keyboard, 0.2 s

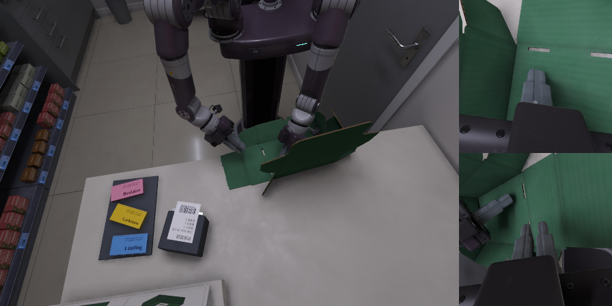R -21 671 404, 68 68 -28, -74 64 -21, 9. L 124 725 368, -34 77 -53, -21 49 85, 0. Base. Camera 1605, -8 87 50, 100 9 0

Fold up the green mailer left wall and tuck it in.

R> d2 r6 w34 k12 q12 j1 z8
